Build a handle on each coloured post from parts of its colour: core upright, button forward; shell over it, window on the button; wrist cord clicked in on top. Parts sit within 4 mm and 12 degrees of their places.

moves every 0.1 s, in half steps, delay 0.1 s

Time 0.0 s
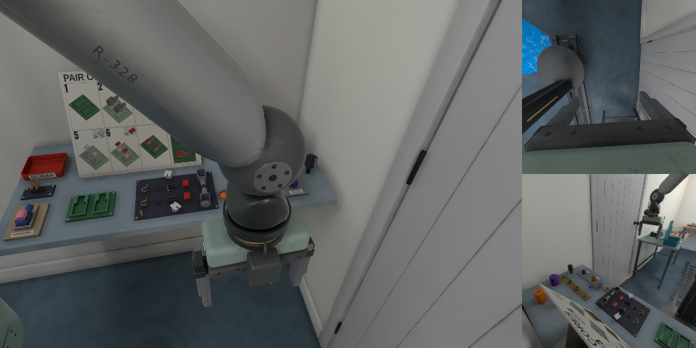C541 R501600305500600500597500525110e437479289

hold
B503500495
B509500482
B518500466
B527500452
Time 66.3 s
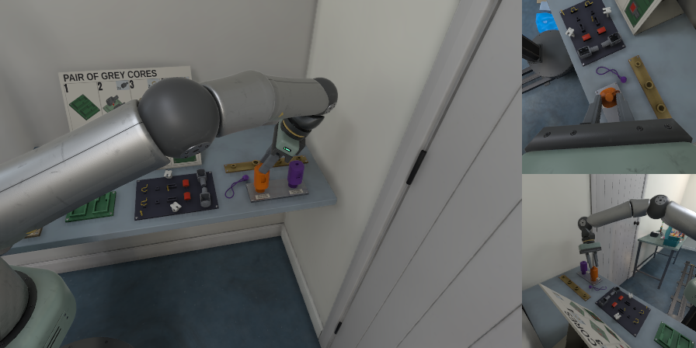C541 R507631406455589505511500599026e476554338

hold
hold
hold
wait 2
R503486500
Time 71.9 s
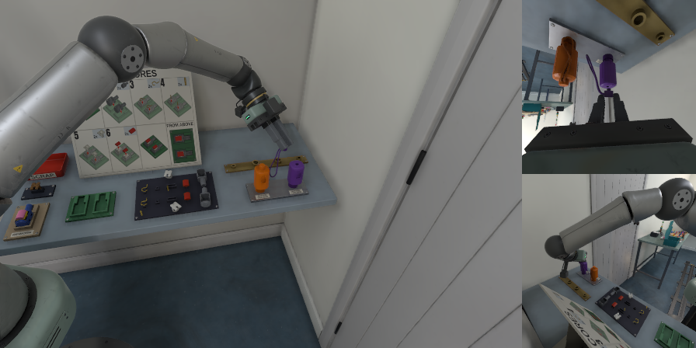C541 R525623416560560448564502576015e443550379

R534500468491504486500
R524502473494502488500
R513502485
hold
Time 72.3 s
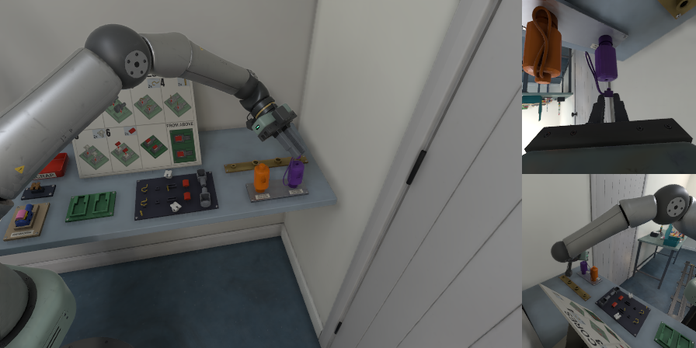C541 R532623410565550443566500575015e444553380

hold
hold
hold
hold
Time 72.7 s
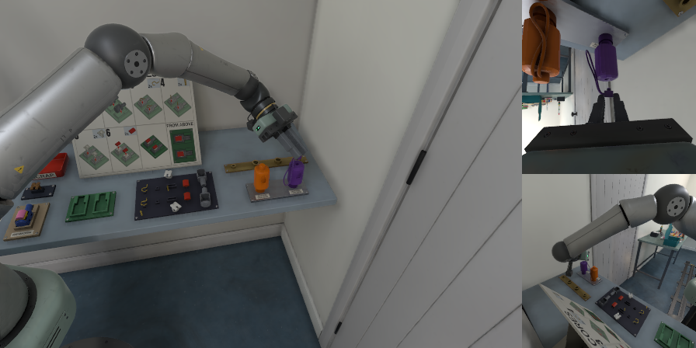C541 R532623410565550443566500575015e444553380

hold
hold
hold
hold
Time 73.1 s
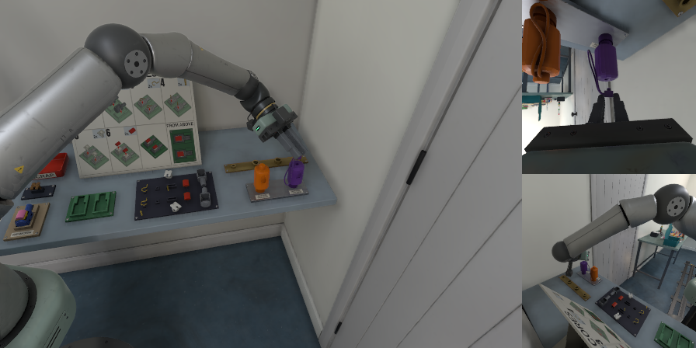C541 R532623410565550443566500575015e444553380

hold
hold
hold
hold
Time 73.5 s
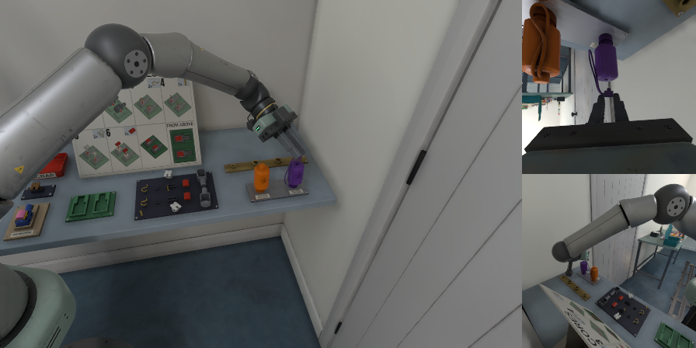C541 R532623410565550443566500575015e444553380

hold
R498508499498500499500
R498518499
R500520500498500499500
R501516498
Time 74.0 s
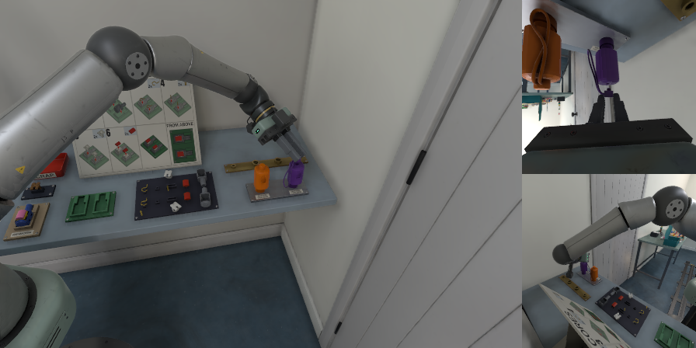C541 R532626409565550443566500575015e444554380

R501518498
R501520498
R501520498
R501526498
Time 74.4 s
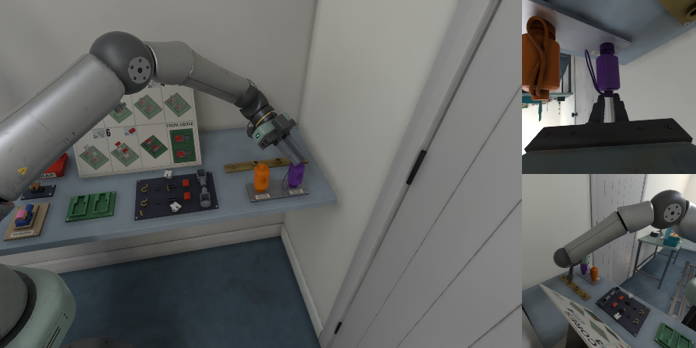C541 R532628409565549442566500575015e444556381

hold
R500524500
hold
hold
hold
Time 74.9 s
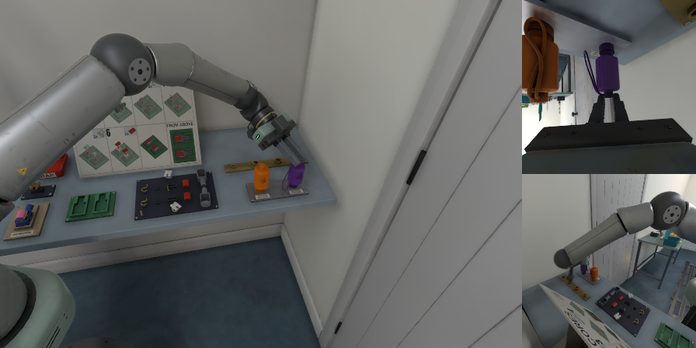C541 R532629409566548442566500575015e444557381

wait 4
R499516502
R496508502
R496500502
R499496502
R500494500
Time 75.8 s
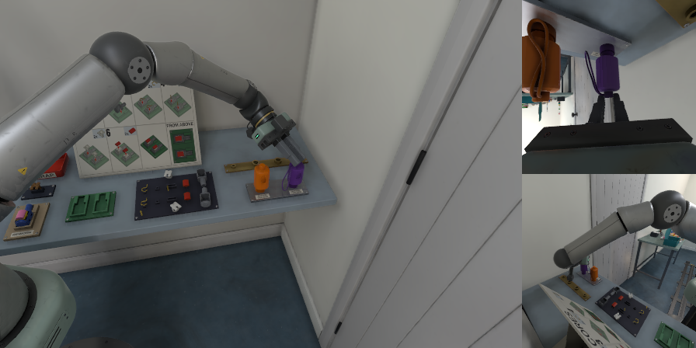C541 R532629409565549442566500575015e444556381

hold
hold
R499500502
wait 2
R499500502500500500500
R499500502497500500500
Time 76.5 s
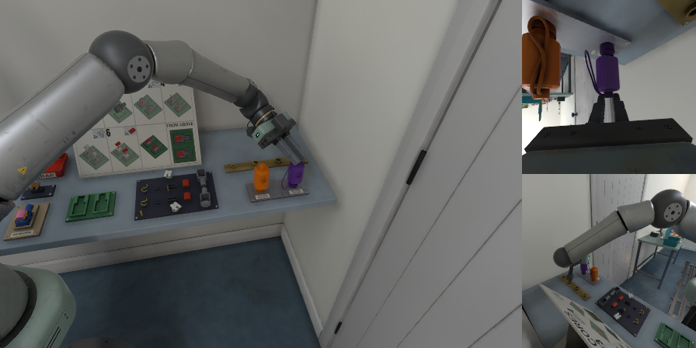C541 R532628409565549442566500575015e444556381

hold
R500500500
R500500500500500500500
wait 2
R500502500
R500504500
R500504500
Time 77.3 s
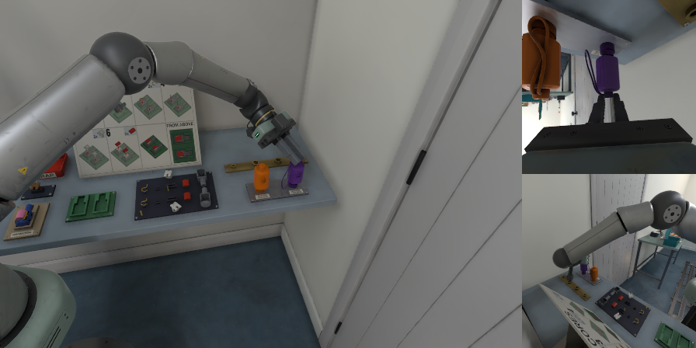C541 R532628410565548442566501575015e444557381

R500504500500500500510
R500502500500500500503
hold
R500502500500500500505
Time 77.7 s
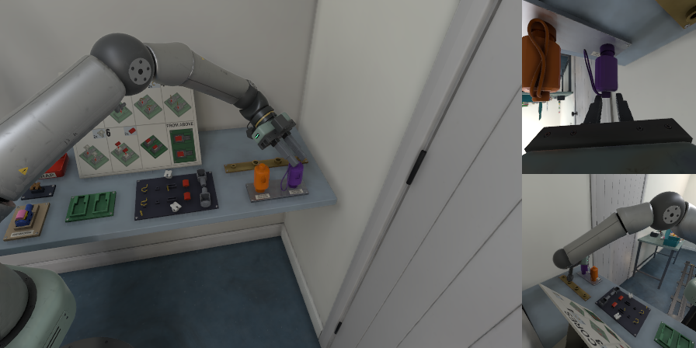C541 R532629410565548442566501575021e444557382

hold
hold
hold
hold
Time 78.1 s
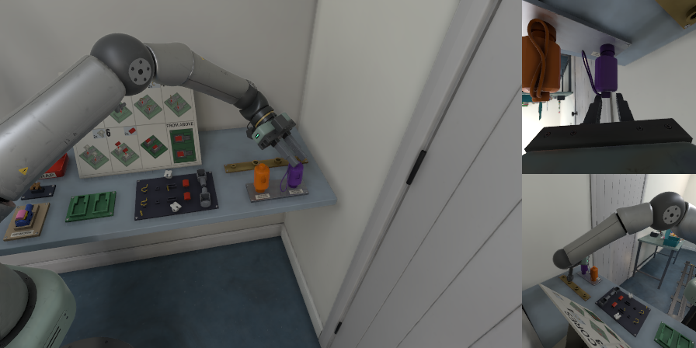C541 R532629410565548441566501575026e444557382

hold
hold
hold
hold
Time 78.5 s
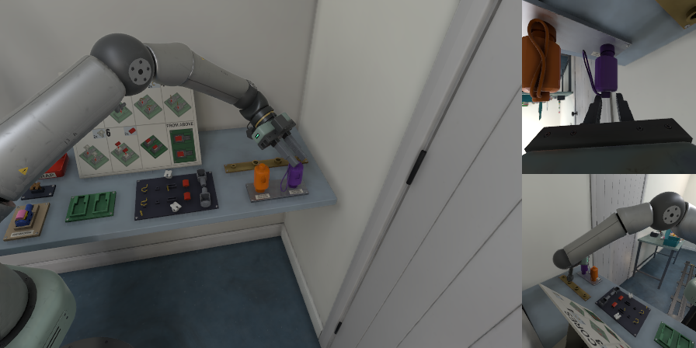C541 R532629409565548441566501575026e444557382

hold
hold
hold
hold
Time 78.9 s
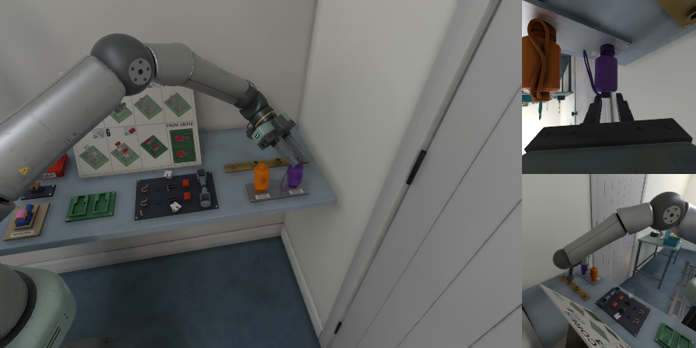C541 R532629409565548441566501575026e444557382

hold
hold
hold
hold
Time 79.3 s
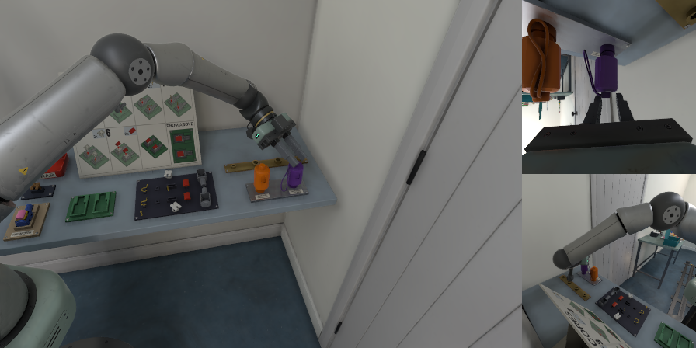C541 R532629409565548441566501575026e444557382

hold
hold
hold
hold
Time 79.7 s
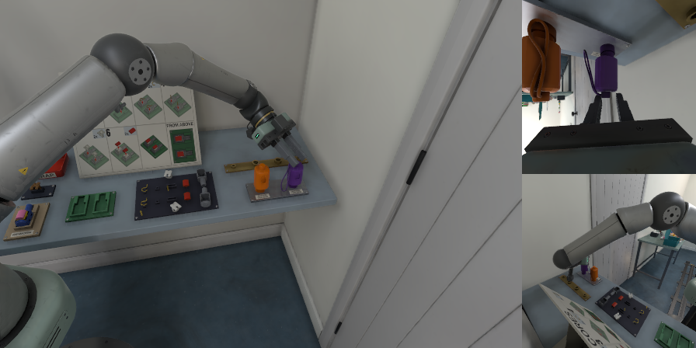C541 R532629409565548441566501575026e444557382

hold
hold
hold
R500500500500500500493
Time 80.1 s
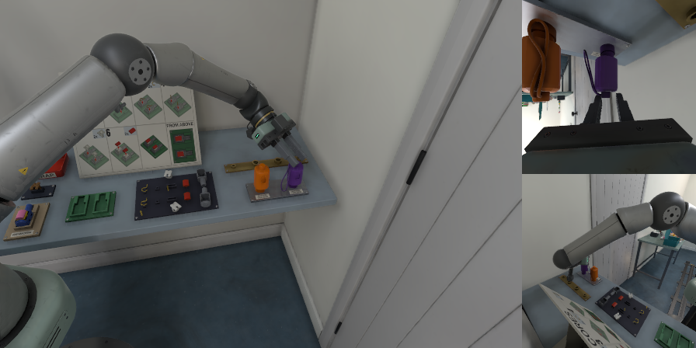C541 R532629409565548441566501575026e444557382

hold
hold
hold
R500500500500500500494
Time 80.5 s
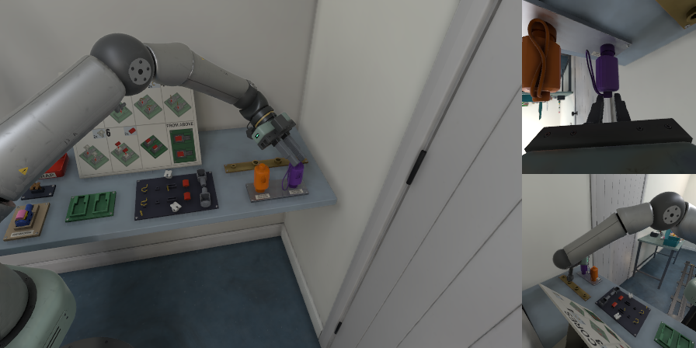C541 R532629409565548441566501575019e444557382

hold
hold
hold
R501502498500500500497
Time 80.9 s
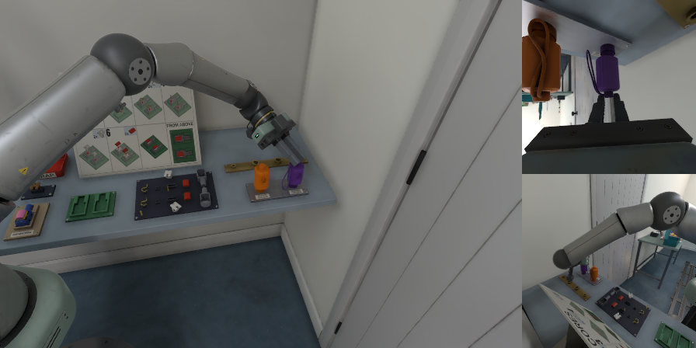C541 R532629410565548441566501575016e444557382

hold
R500502500500500500497
hold
hold
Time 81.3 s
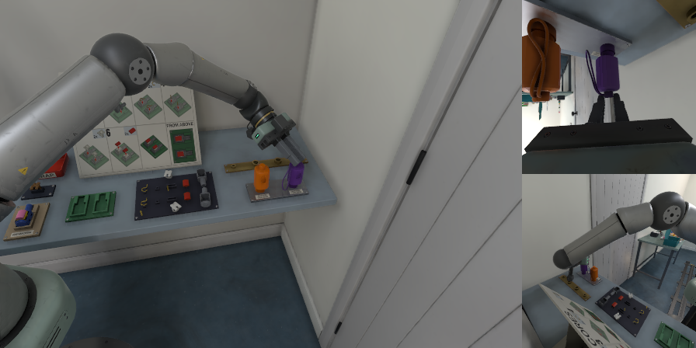C541 R532629409566548441566501575015e444557382

R505500504495500504500
R507500508489500509500
R507500510487500511500
R506500509487500511500
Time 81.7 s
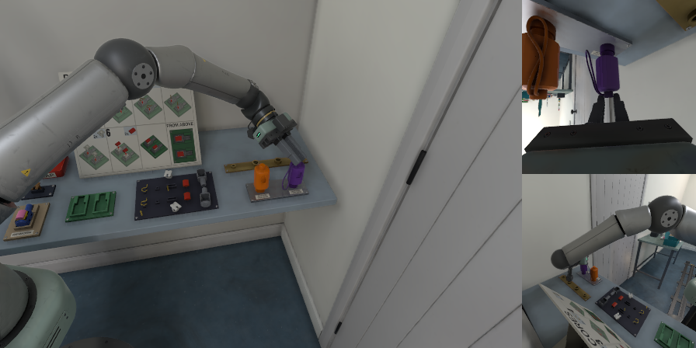C541 R532629410565547440566505575015e445560382

hold
R502500501497500500500
hold
hold
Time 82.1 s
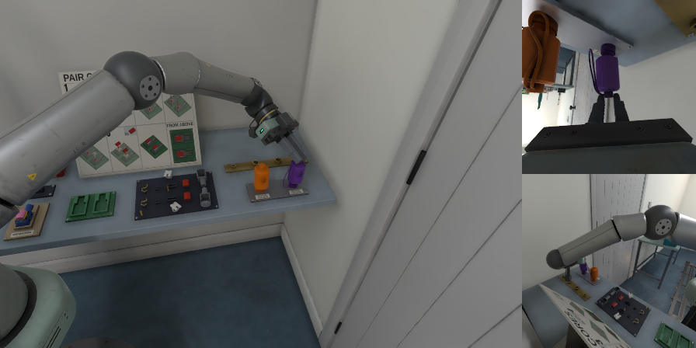C541 R533629411562546436566514574015e446565383

R498500496504500498500
R495500494509500494500
R495500494510500493500e497470488
R496502492510500493500
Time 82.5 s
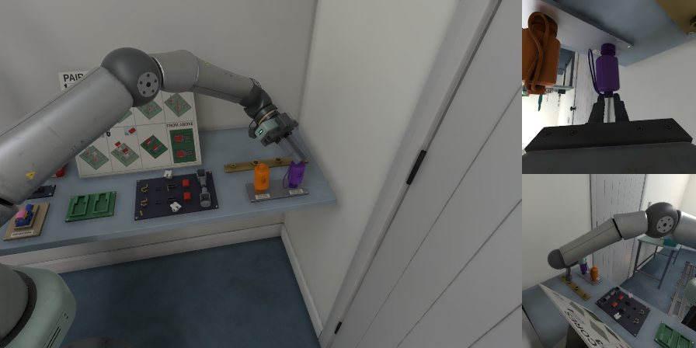C541 R533629411562547437566512574015e446562383

R496502492509500494500
R495502494508500496500
hold
hold
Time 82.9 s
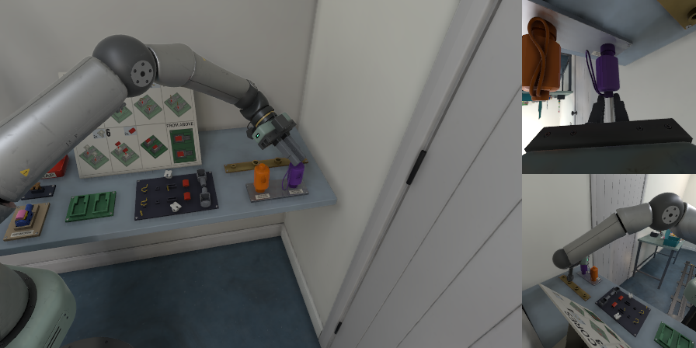C541 R532629409565548441566501575015e445557381

hold
hold
hold
hold
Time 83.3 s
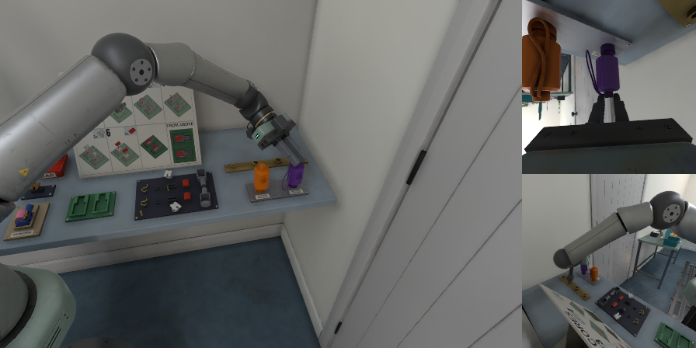C541 R532629409565548442566501575015e445557381

hold
hold
hold
hold
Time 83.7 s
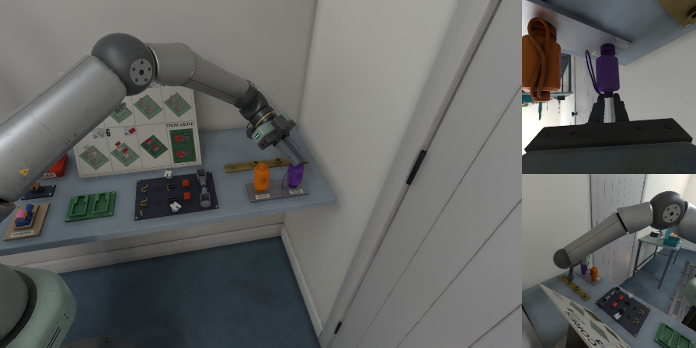C541 R532629409565548442566501575015e445557381

hold
R500502500500500500503
hold
R500502500500500500511
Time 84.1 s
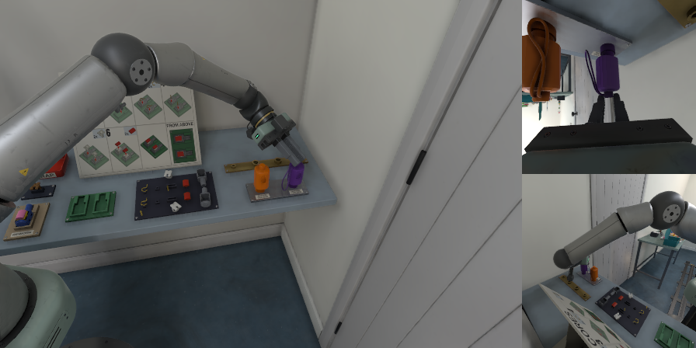C541 R532629409566548442566501575019e445557381

hold
hold
hold
hold
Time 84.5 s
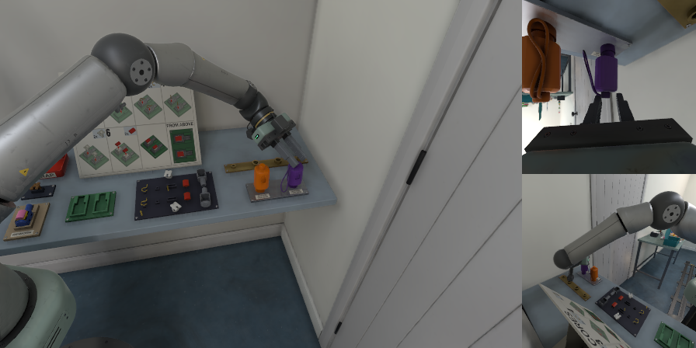C541 R532629409566548442566501575027e445557381

hold
hold
hold
hold
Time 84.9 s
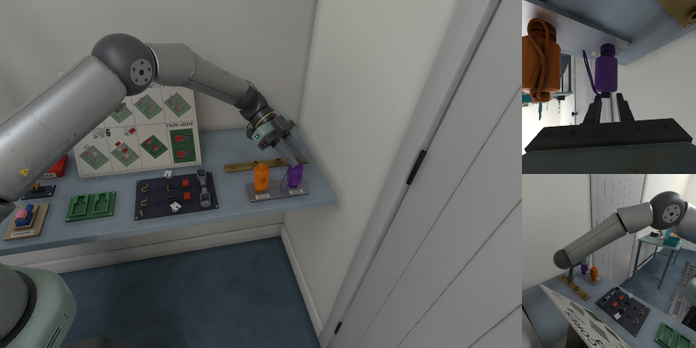C541 R532629409566548442566501575027e445557381

hold
hold
hold
hold
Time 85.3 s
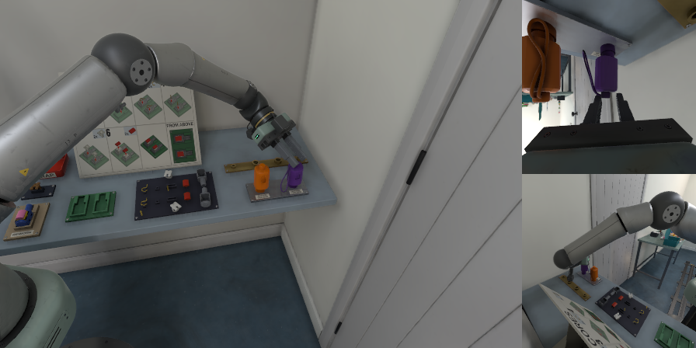C541 R532629409566548442566501575027e445557381

hold
hold
hold
hold
hold
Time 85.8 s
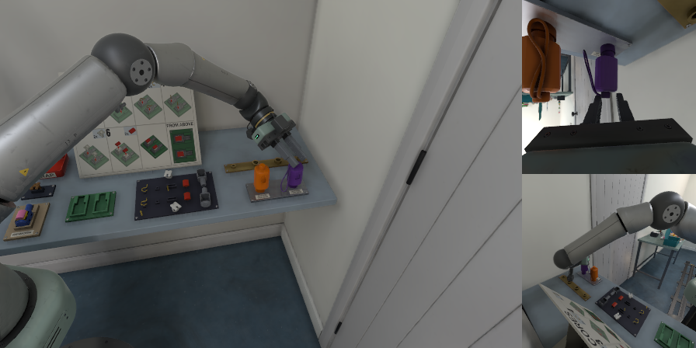C541 R532629409566548442566501575027e445557381

hold
R502500501
R504500505
R505500506
R504500505
R503498502
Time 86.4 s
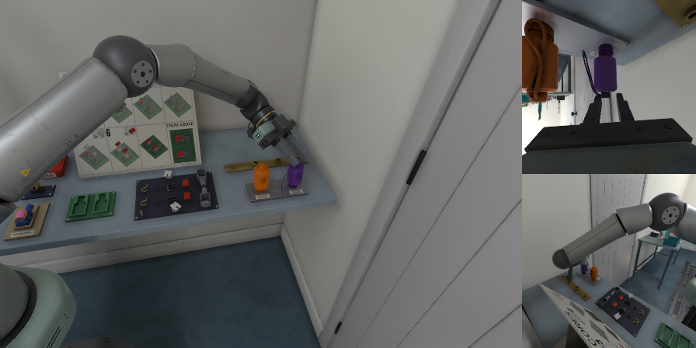C541 R533629410566548442566501575027e445558381

R502496501
R500494500
R498490499
R500486497
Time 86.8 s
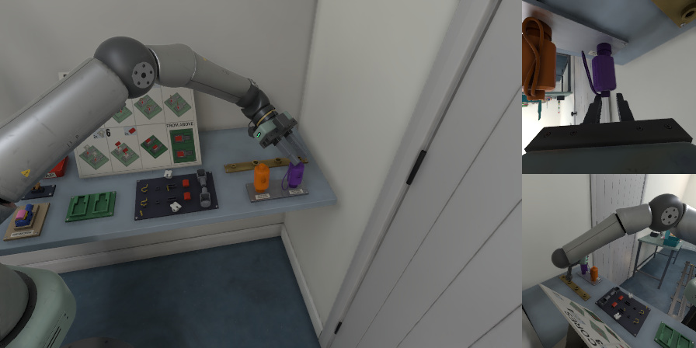C541 R533628410566548442566501575026e445558381

R500486497
R498492499
hold
hold
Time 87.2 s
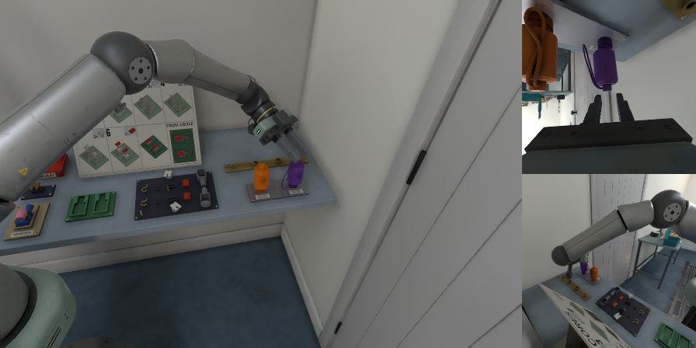C541 R533626410566548442566501575026e445556381

hold
hold
hold
hold
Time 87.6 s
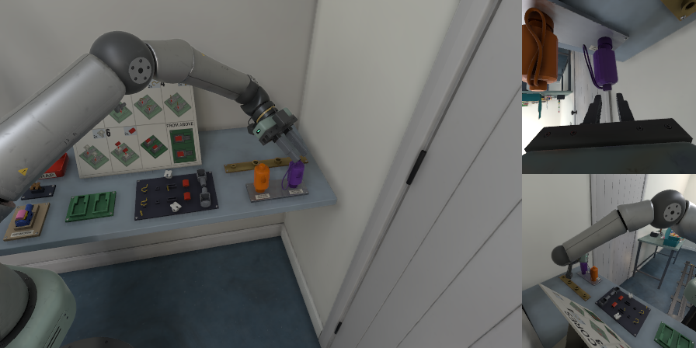C541 R533626410566548442566501575026e445556381

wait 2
R492490507
R485480514500500500525
R484464515
R487456511500500500540
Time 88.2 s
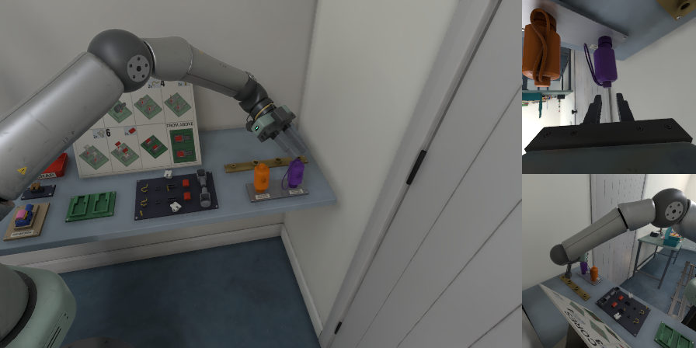C541 R531623412566548442566501575026e444555381

R494458505500500500518
R499468502
R500484500
hold
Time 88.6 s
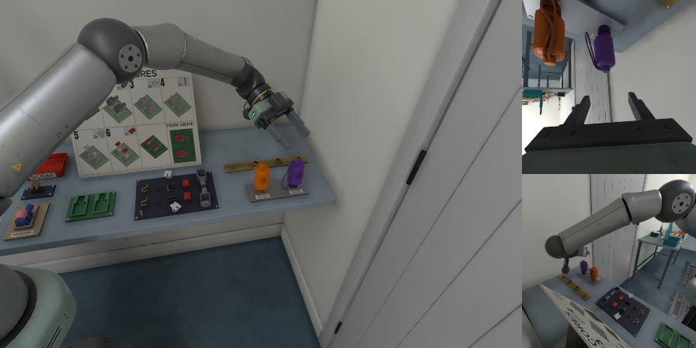C541 R529615413566548442566501575070e442551380

R500500500
hold
hold
hold
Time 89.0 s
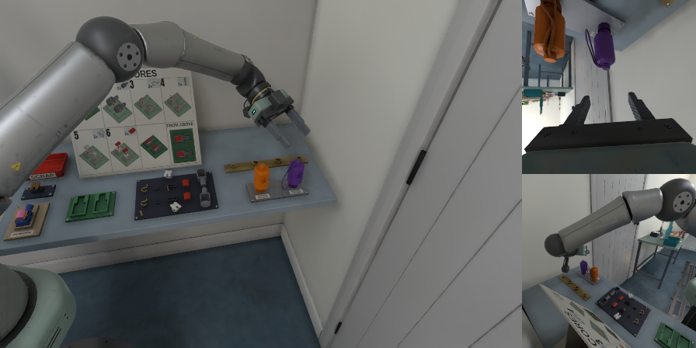C541 R529614413566548442566501575070e441550380

hold
hold
hold
hold
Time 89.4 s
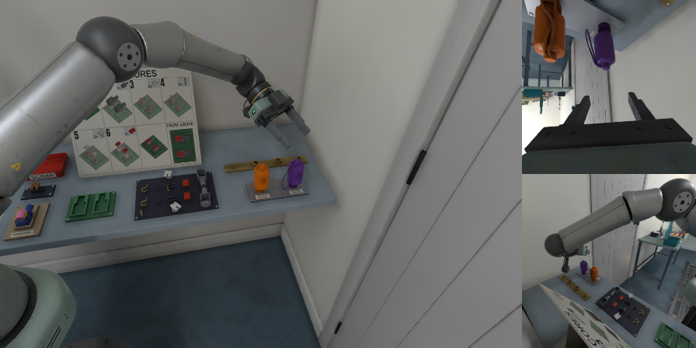C541 R529614413566548442566501575070e441550380

done
